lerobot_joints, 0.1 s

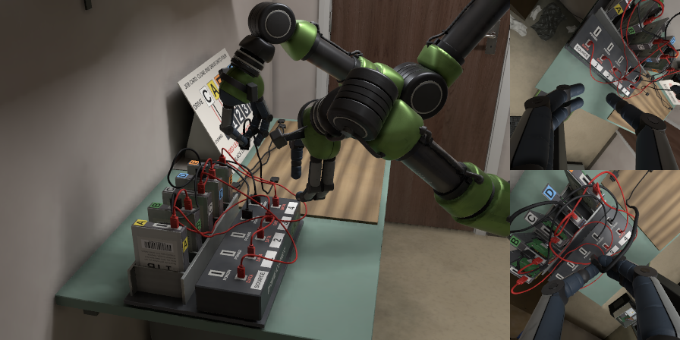R joints -28 34 90 7 -88 160, 618 59 272, 2 -13 -99, -67 -73 8, 3, tips 0 -2 142, 12 12 144, -12 24 147. L joints 22 -1 132 59 -97 129, 471 223 273, 27 -27 -93, 52 -77 37, 31, tips 0 25 146, 12 -23 146, -12 -24 147. Torso joints 742. Base. Camera 332 1050 690, 23 -87 -43, -97 -25 -2
{"right_j1.pos": -27.8, "right_j2.pos": 33.8, "right_j3.pos": 89.6, "right_j4.pos": 7.1, "right_j5.pos": -88.3, "right_j6.pos": 160.1, "right_grip.pos": 2, "right_thumb_x.pos": 0.0, "right_thumb_y.pos": -1.5, "right_thumb_z.pos": 142.3, "right_index_x.pos": 11.5, "right_index_y.pos": 12.4, "right_index_z.pos": 143.6, "right_middle_x.pos": -11.5, "right_middle_y.pos": 24.1, "right_middle_z.pos": 146.7, "left_j1.pos": 21.6, "left_j2.pos": -1.1, "left_j3.pos": 132.3, "left_j4.pos": 58.8, "left_j5.pos": -97.0, "left_j6.pos": 128.9, "left_grip.pos": 25, "left_thumb_x.pos": 0.0, "left_thumb_y.pos": 24.9, "left_thumb_z.pos": 145.6, "left_index_x.pos": 11.5, "left_index_y.pos": -23.3, "left_index_z.pos": 146.3, "left_middle_x.pos": -11.5, "left_middle_y.pos": -23.6, "left_middle_z.pos": 146.6, "t1.pos": 741.5, "forward.pos": 0.0, "left.pos": 0.0, "turn_left.pos": 0.0}

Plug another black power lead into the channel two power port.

{"right_j1.pos": -27.9, "right_j2.pos": 34.1, "right_j3.pos": 90.1, "right_j4.pos": 7.0, "right_j5.pos": -89.0, "right_j6.pos": 160.2, "right_grip.pos": 0, "right_thumb_x.pos": 0.0, "right_thumb_y.pos": 21.3, "right_thumb_z.pos": 126.9, "right_index_x.pos": 11.5, "right_index_y.pos": -17.3, "right_index_z.pos": 126.7, "right_middle_x.pos": -11.5, "right_middle_y.pos": 23.8, "right_middle_z.pos": 146.6, "left_j1.pos": 21.5, "left_j2.pos": -0.6, "left_j3.pos": 132.8, "left_j4.pos": 58.8, "left_j5.pos": -97.5, "left_j6.pos": 129.8, "left_grip.pos": 25, "left_thumb_x.pos": 0.0, "left_thumb_y.pos": 24.7, "left_thumb_z.pos": 145.8, "left_index_x.pos": 11.5, "left_index_y.pos": -23.7, "left_index_z.pos": 146.4, "left_middle_x.pos": -11.5, "left_middle_y.pos": -24.0, "left_middle_z.pos": 146.7, "t1.pos": 719.4, "forward.pos": 0.0, "left.pos": 0.1, "turn_left.pos": 0.0}
